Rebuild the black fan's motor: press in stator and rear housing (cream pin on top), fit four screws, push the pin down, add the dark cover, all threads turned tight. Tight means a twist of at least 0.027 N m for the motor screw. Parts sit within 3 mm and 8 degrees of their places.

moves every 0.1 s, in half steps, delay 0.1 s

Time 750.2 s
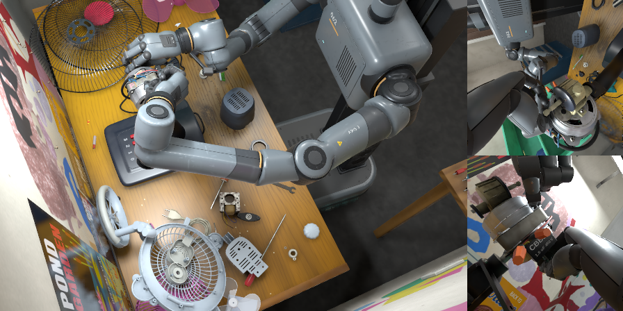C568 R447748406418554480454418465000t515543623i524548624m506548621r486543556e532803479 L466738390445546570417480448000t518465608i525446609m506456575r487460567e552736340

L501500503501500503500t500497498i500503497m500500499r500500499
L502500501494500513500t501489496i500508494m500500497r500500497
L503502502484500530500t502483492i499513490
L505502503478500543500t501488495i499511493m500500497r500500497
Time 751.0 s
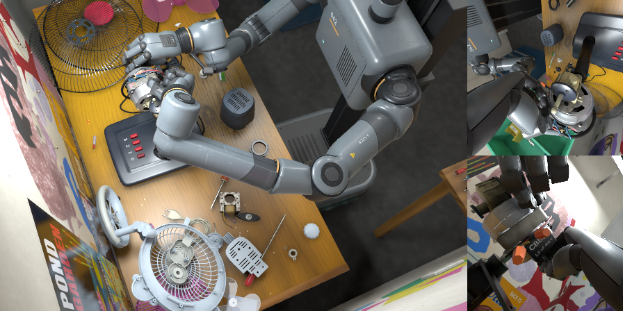C568 R447748406418554480454418465000t515543623i524548624m506548621r486543556e532803479 L467738390428531562436435458000t518465608i524448609m506456569r487460560e562736329

L502502501492500516500t501491496i499506496m500500497
Lt501489494i499508495m500500497r500499498
Lt502489495i500505497m500500497
Lt502487493i499507495m500499498r500499499
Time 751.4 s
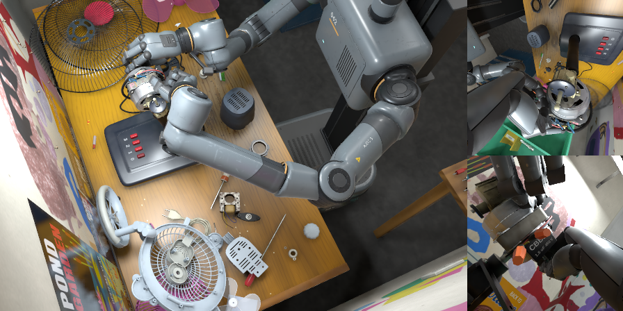C568 R447748406418554480454418465000t515543623i524548624m506548621r486543556e532803479 L467738390425527561442429460000t517463607i524452606m506456565r487459558e563737327

Lr500499499
L502504501t502492496i500502498m500500503r500500502
L502504501502500492500t501500499i500493501m500500506r500501505
L500500500511496470500t501505501i501488503m500501510r500503507
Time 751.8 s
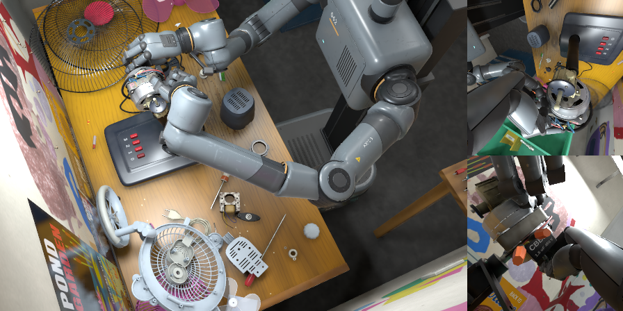C568 R447748406418554480454418465000t515543623i524548624m506548621r486543556e532803479 L467738390426528561441430460000t516463607i524450606m506456567r487459560e563736328

L501498498521492447500t501506501i501488503r500501507
L498494499525490436500t501505501i501494502m500500505
L498492499522490441500t500502500
L500492500515494464500
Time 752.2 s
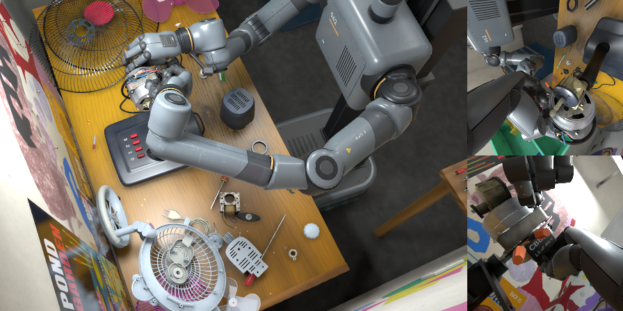C568 R447748406418554480454418465000t515543623i524548624m506548621r486543556e532803479 L467738390438548562422467447005t517469608i525439609m506456575r487460566e555735336

L501496498
hold
hold
L500500500508504495500t500496500i500504500
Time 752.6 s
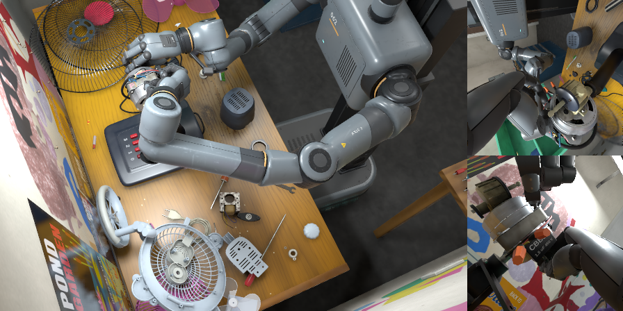C568 R447748406418554480454418465000t515543623i524548624m506548621r486543556e532803479 L467738390440550563421472446005t517469608i525439609m506456575r487460566e554735337

L497502501516508493500t500494500i500505500
L497502501514508497500i499505500
L499500502507504500500t500497500i500505500
Lt500503500i500505500
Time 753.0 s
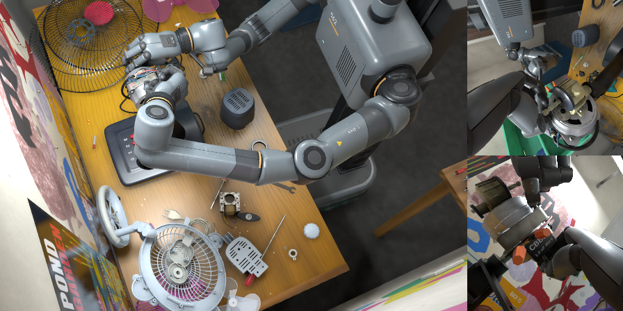C568 R447748406418554480454418465000t515543623i524548624m506548621r486543556e532803479 L466738390444546569417480447000t517464608i525445609m506456575r487460566e552736340

L502500504498502503500t500500499i500502498
L503502502490500520500t501494497i500505496m500500498r500500498
L503502502483500536500t501487494i499510492m500500497r500500497
L506502501477500545500t502485492i499513490m500500497r500500497
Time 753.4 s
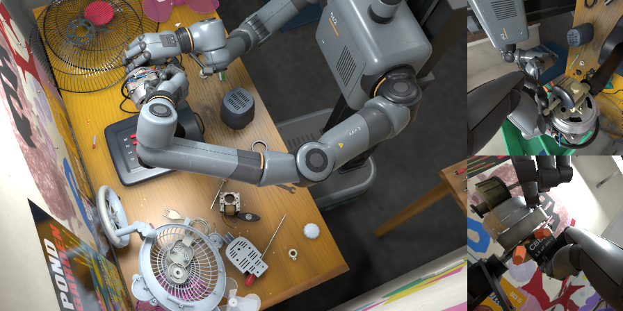C568 R447748406418554480454418465000t515543623i524548624m506548621r486543556e532803479 L466738390439542567421465449000t518464607i525447608m506456573r487460565e555736336

L505504503476502547500t502486493i499512492m500500497r500500497
L505504503476502547500t501490495i499509495m500500497r500500497
L503506502477500542500t500491496i499507496m500500497r500500497
L503504502486500527500t501489495i500508496m500500497r500500497
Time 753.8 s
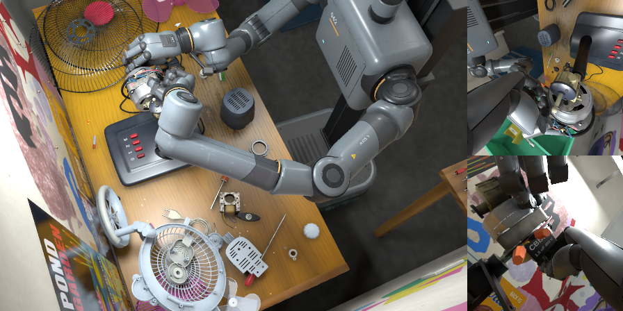C568 R447748406418554480454418465000t515543623i524548624m506548621r486543556e532803479 L467738390427530561438433459000t518464607i524447608m506456569r487460561e562737328

Lt501491496i500506497m500500497
Lt502491496i500504498m500500497r500499498
Lt502489495i500505497m500500497r500499498
Lt502488493i499507495m500500497
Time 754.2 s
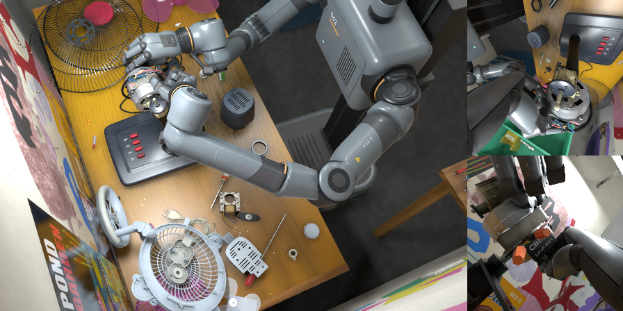C568 R447748406418554480454418465000t515543623i524548624m506548621r486543556e532803479 L467738390425527561442429460000t517463607i524451606m506456565r487459558e563737327

Lt502489494i500505496m500500499
Lt501496497i500498499m500500504r500501504
L500502500505498484500t500503500i501490502m500502508r500500507
L501500498515494460500t500505501i501488503m500502508r500500507
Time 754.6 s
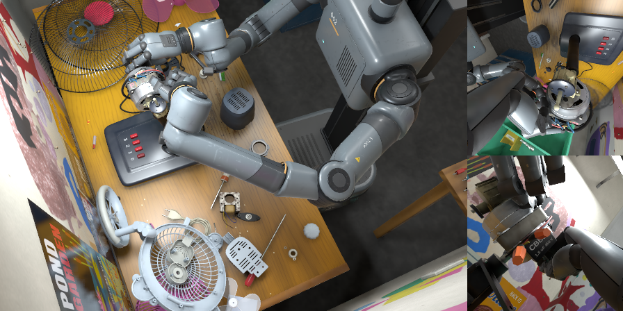C568 R447748406418554480454418465000t515543623i524548624m506548621r486543556e532803479 L467738390426530561439432459000t517464607i524448606m506457569r487460561e562736328

L499496497524490442500t500505501i501489504m500499506r500500505
L497492498525490436500i500493502
L498492499519492449500i500498500m500499502
L502494501510496476500i500501500r500500501
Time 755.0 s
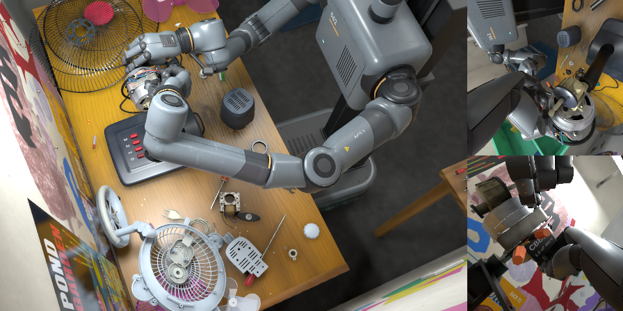C568 R447748406418554480454418465000t515543623i524548624m506548621r486543556e532803479 L467738390439549562421470446006t517469608i525437609m506456575r487460566e554735337

hold
L503498499t500499500i500501500
hold
L500500500504502498500t500495500i499506500
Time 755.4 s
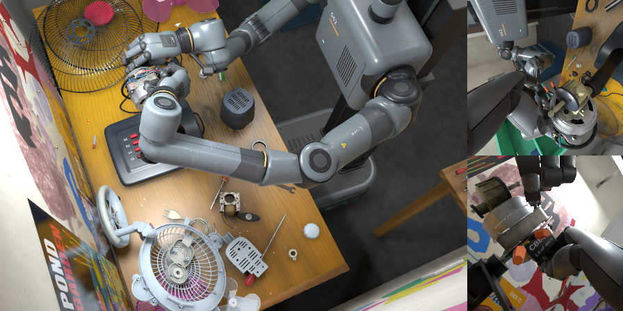C568 R447748406418554480454418465000t515543623i524548624m506548621r486543556e532803479 L467738390440549563421472446004t517468608i525439609m506456575r487460567e554735337

L499500502514508492500
L498500503516510493500i499506500
L498502503511506497500t500502500i499506500
Lt501501499i500502498
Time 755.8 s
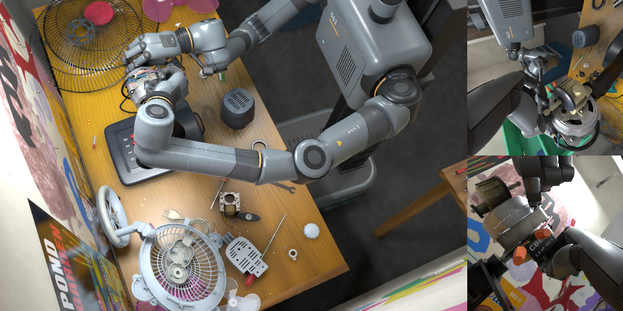C568 R447748406418554480454418465000t515543623i524548624m506548621r486543556e532803479 L466738390445546570417481447000t517464607i525446610m506456575r487460567e552736341

Lt501495497i500505495m500500498r500500498
Lt502488494i499510492m500500497r500500497
Lt502483492i499514490m500500497r500500497
L502500504495502511500t503484492m500500497r500500497
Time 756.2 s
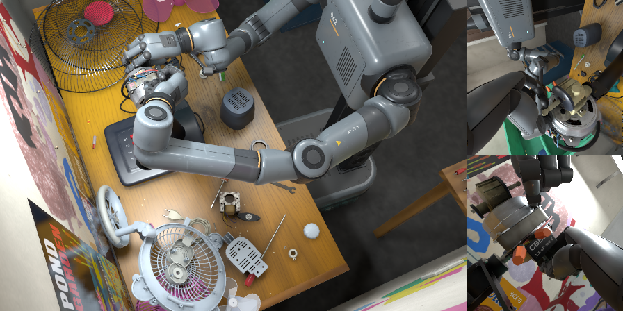C568 R447748406418554480454418465000t515543623i524548624m506548621r486543556e532803479 L466738390445546570417481447000t517464606i524447608m506456572r487460564e551737341

L504502505484502530500t503483492i499515490m500500497r500500497
L504502505478500543500m500500497r500500497
L504504505476500547500t503483491m500500497r500500497
L504504505475500548500i499516489m500500497r500500497
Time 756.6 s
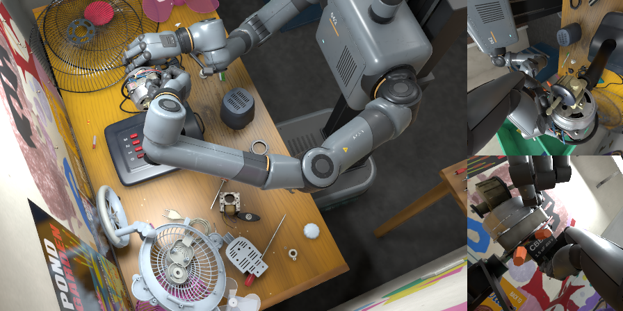C568 R447748406418554480454418465000t515543623i524548624m506548621r486543556e532803479 L467738390434538565426453452000t517464607i524447609m506456568r487460560e557737333

L504506505475502548500
L502504504482502538500m500500497r500499498
hold
L499502502497500505500
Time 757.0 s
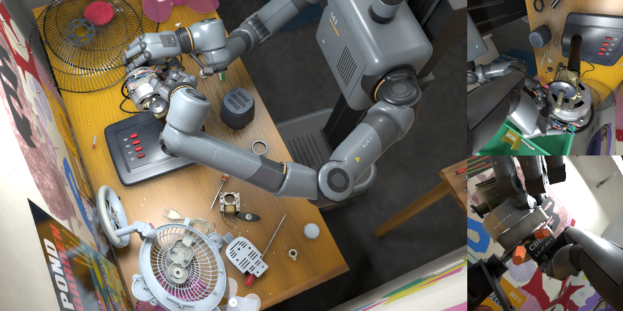C568 R447748406418554480454418465000t515543623i524548624m506548621r486543556e532803479 L467738390426527561442429460000t517463606i524452606m506456565r487459558e563737327

Lt503483491i499512491m500499498r500499499
L501504503
Lt504483492m500499499r500499499
Lt504491496i500506495m500500503r500500502
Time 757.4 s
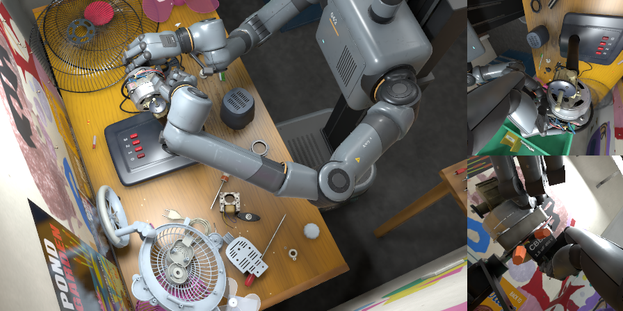C568 R447748406418554480454418465000t515543623i524548624m506548621r486543556e532803479 L467738390426527561442429461000t515459605i524453606m506455563r486458557e563737327

L500500500502500497500t503501500i500495500m500500506r500502506
L500498500511496474500t502509502i501488502m500501510r500501506
L499494497521492447500t502509503i501488503m500501508r500501506
L496492495526490434500t502509503i501492502m500500505r500501505
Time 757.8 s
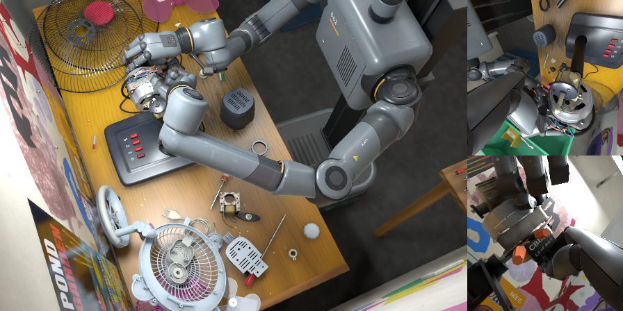C568 R447748406418554480454418465000t515543623i524548624m506548621r486543556e532803479 L467738390430537561431444454000t516463606i525442608m506456573r487459563e560736331

L495494497524490437500t502507503
L498496499515494460500t501504501m500500501r500500502
Lt500501500
Lt499501500
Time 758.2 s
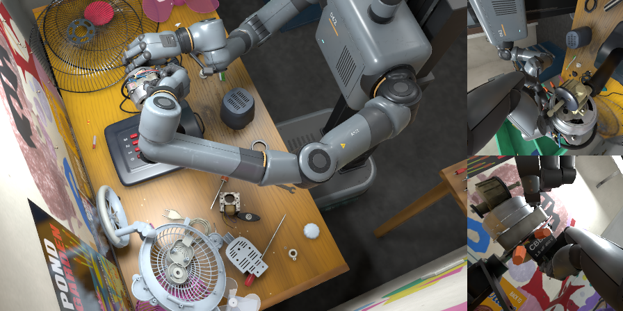C568 R447748406418554480454418465000t515543623i524548624m506548621r486543556e532803479 L467738390440550563420473446005t518469608i525439609m506456575r487460567e554735338

Lt499500500
L500498500501500498500t500496500i500503500
L498500499508504495500t500494500i500505500
L497500501516508493500i500505500
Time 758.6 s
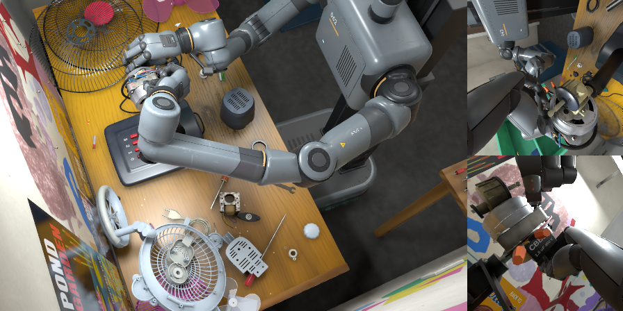C568 R447748406418554480454418465000t515543623i524548624m506548621r486543556e532803479 L467738390442549565419475446002t517467608i525442609m506456575r487460567e553735339

L499502502514508497500i500505500
L500502504507504500500t500498500i500505500
L501500503t500503500i500505500
Lt500498499i500503498m500500499r500500499
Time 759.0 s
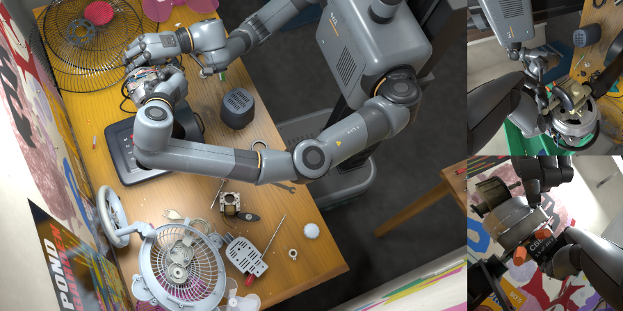C568 R447748406418554480454418465000t515543623i524548624m506548621r486543556e532803479 L466738390445546570417481447000t518465607i524447610m506456575r487460567e551737341

Lt501491495i499508493m500500497r500500497
L501500503498502503500t502484492i499513489
L502500504490502520500t503484492i499515489m500500497r500500497
L504502505482500538500t503483491i499516488m500500497r500500497
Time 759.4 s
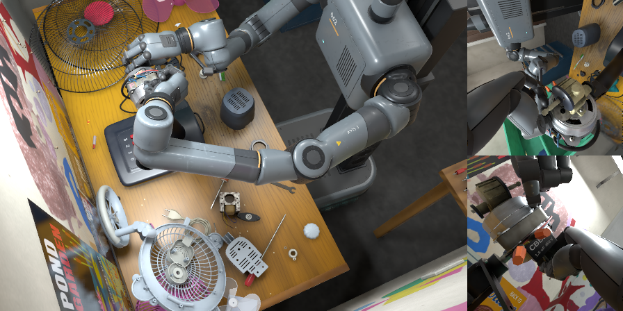C568 R447748406418554480454418465000t515543623i524548624m506548621r486543556e532803479 L466738390443544569418474449000t518464607i524447609m506456572r487460564e552737339

L505504503476500547500m500500497r500500497
L505504503475500548500m500500497r500500497e541494455
L504504505476500547500t501484492i499515490m500500497r500500497
L502506504478502543500t501483491m500500497
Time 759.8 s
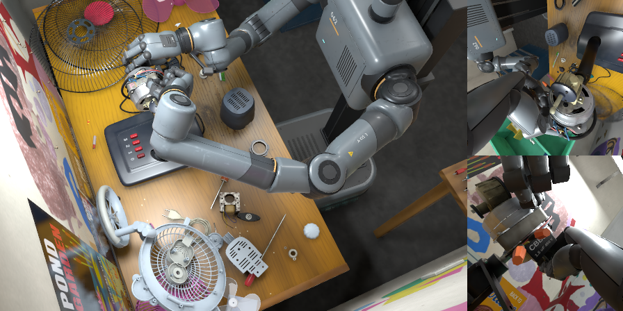C568 R447748406418554480454418465000t515543623i524548624m506547621r486543556e532803479 L467738390429532562434440456000t519465607i524447609m506456568r487460560e561736330

L502504504485502528500t501484492i499513491m500500497r500499498
Lt501482490i499514490m500500497r500499498
Li499515489m500499498
Lr500499499
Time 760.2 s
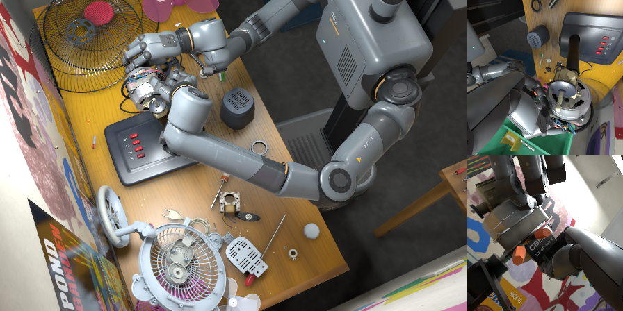C568 R447748406418554480454418465000t515543623i524548624m506548621r486543556e532803479 L467738390426527561442429460000t518465608i524448608m506456564r487459557e564736327

Lt501486492i499511492
Lt501495498i500504498
L497502501500500496500t500501500i500499500m500501501r500501501
L497500501509496473500t500502500i500498500
L497496498521490447500t500502500i500497500
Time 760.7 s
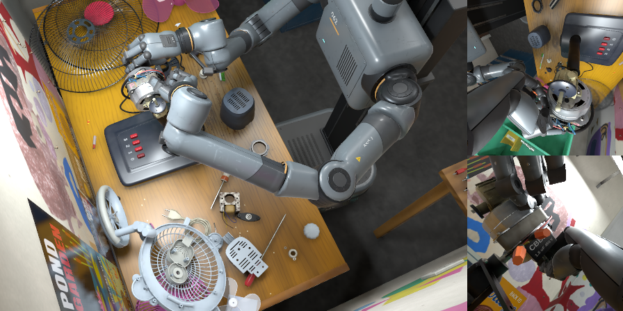C568 R447748406418554480454418465000t515543623i524548624m506548621r486543556e532803479 L467738390427531561437435458000t518466607i524447608m506456565r487459558e562736329

L497492498526490434500t500503500i500497500
L498492499524490437500t500505500i501493500m500500501r500500501
L500494500515494460500t500502500m500500505r500501505
Li500496501m500500506r500501506
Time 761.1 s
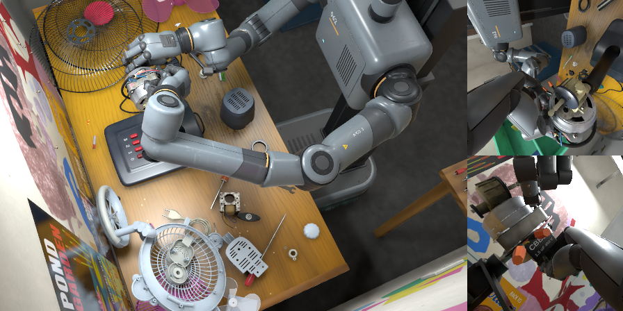C568 R447748406418554480454418465000t515543623i524548624m506548621r486543556e532803479 L467738390440550563421472446005t518470607i525441608m506456566r487459560e554734337

Lt499499501m500500506r500501506
Lt499499500m500500505r500500504
L500498500502500501500t499496500i500503500m500500504r500500503
L499500502509504496500t500494500i500505500
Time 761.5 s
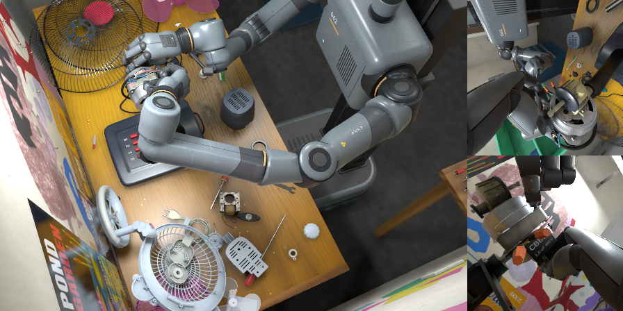C568 R447748406418554480454418465000t515543623i524548624m506548621r486543556e532803479 L467738390440550563420473446003t517468608i525440609m506457574r487460566e554734338

L497502501516508493500i500505500
L499502502514508497500i500505500
L500502504507506500500t500503500i500505500
Lt500501499i500501499
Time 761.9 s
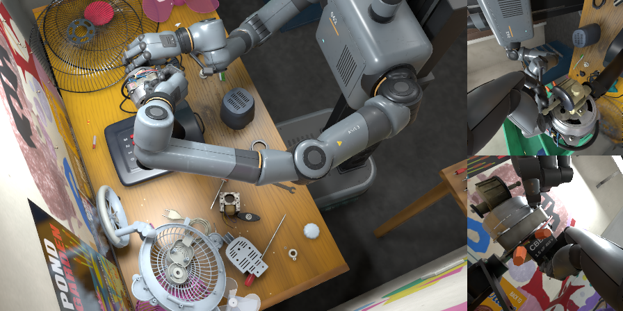C568 R447748405418554480454418465000t515543623i524548624m506548621r486543556e532803479 L466738390445545570417480448000t517464607i525446609m506456575r487460567e552736340

Lt501494497i500505496m500500498r500499498
Lt502487494i499511492m500500497r500500497
L501500503498500503500t503483491i499514489m500500497r500500497
L502500504490500520500t503484492m500500497r500500497
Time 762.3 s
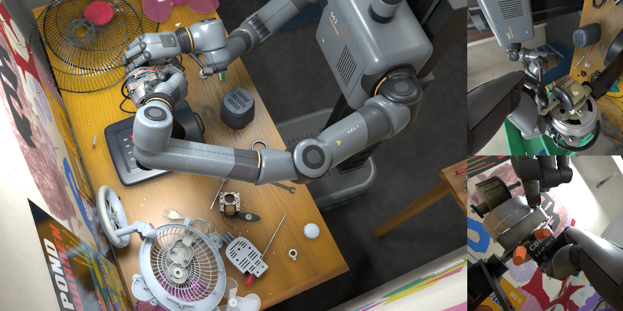C568 R447748406418554480454418465000t515543623i524548624m506548621r486543556e532803479 L466738390445545570417479448000t517464606i525447609m506456572r487460564e552736340

L504502505482500538500t503483492i499516489m500500497r500500497
L506504506476500547500m500500497r500500497
L504504505475500545500t503483491m500500497r500500497
L504506505475502545500m500500497r500500497
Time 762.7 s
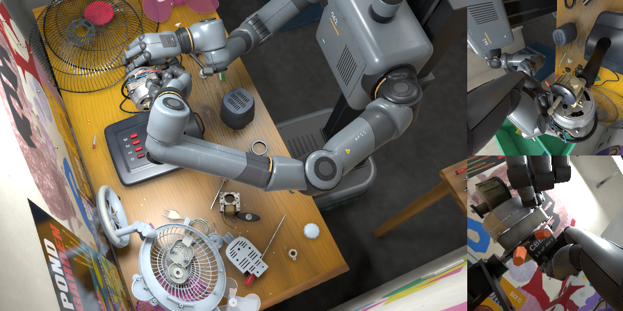C568 R447748406418554480454418465000t515543623i524548624m506548621r486543556e532803479 L467738390432536564428448453000t518464607i524447609m506456568r487460560e559736332

L502506504477502545500
L501504503485502528500t502482490m500500497r500499498
hold
L499504502499500502500
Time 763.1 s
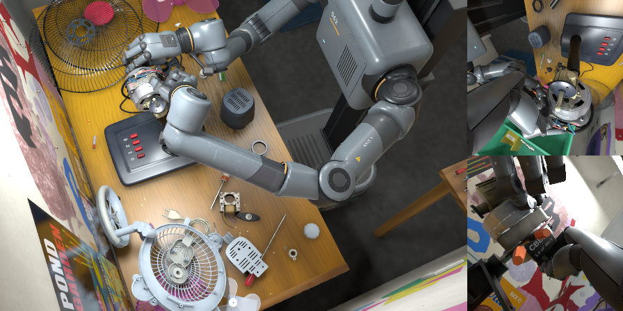C568 R447748406418554480454418465000t515543623i524548624m506548621r486543556e532803479 L467738390426528561441430461000t518465608i524448608m506456565r487459558e563736327

Lm500499499r500499499
L499504502t503481490i499512492
Lm500499499r500499499
Lt504485493i499510493m500500501r500499500
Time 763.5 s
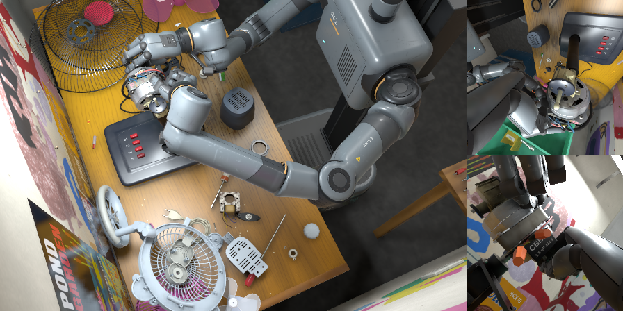C568 R447748406418554480454418465000t515543623i524548624m506548621r486543556e532803479 L467738390426527561441429460000t515459605i524452607m506455564r487458557e563736327

L501504503499500502500t503496497i500501497m500501505r500501504
L500500500506498487500t502506501i501491501m500501509r500501505
L498498499518494459500t502510502i501487502m500499507r500503507
L498494496525490440500m500500506r500501507
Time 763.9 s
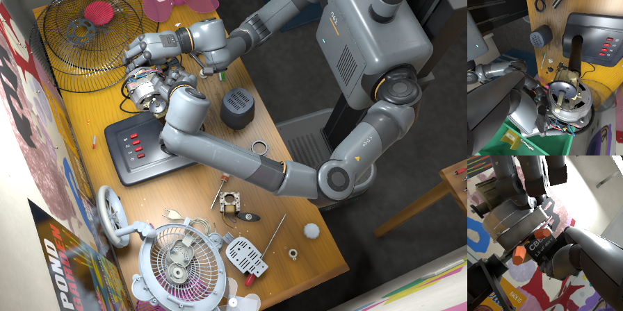C568 R447748406418554480454418465000t515543623i524548624m506548621r486543556e532803479 L467738390429534561434440456000t516462605i525444608m506456571r487459562e561736330

L494492494524490433500t502509503
L495494497519492446500
Rt506527487 L499496502508496475500t500501501
L504498500
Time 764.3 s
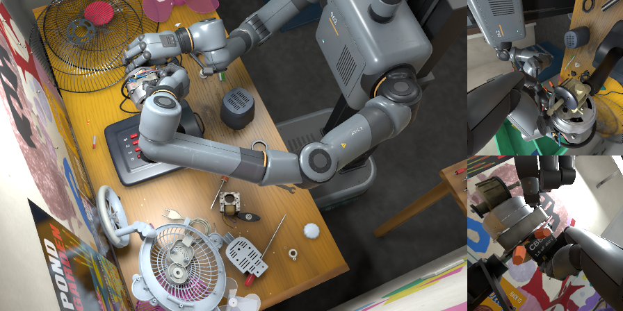C568 R447748406418554480454418465000t515543623i524548624m506547621r486543556e532803479 L466738390440550563420473446006t518470608i525439609m506456575r487460567e554734338

hold
Lt500498500
L500498500508502495500t500494499i500505500
L497500501518508490500t500495500
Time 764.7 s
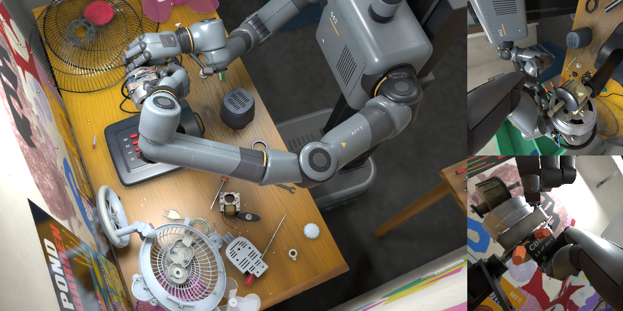C568 R447748406418554480454418465000t515543623i524548624m506547621r486543556e532803479 L467738390441550564420475446002t517467608i525440609m506456575r487460567e553735338

L497502501521510489500t500496500i500505500
L499502502515508495500t500503500i500505500
Li500505500
Li499505500
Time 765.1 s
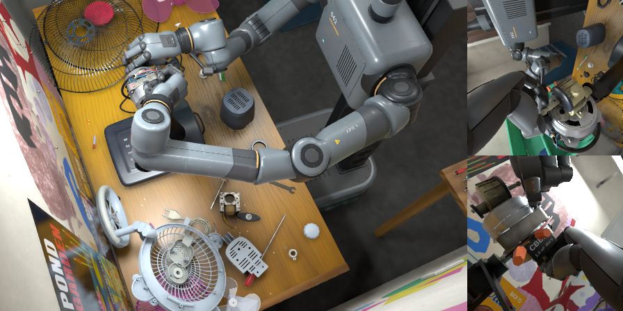C568 R447748406418554480454418465000t515543623i524548624m506547621r486543556e532803479 L467738390447545572416485448000t517466607i524447609m506456575r487460567e551737342

Lt501496499i500503498m500500499r500500499
Lt501489496i499508494m500500497r500500497
L500502500495500511500t502483492i499513489
L502502504486500527500t503482491i499515488m500500497r500500497
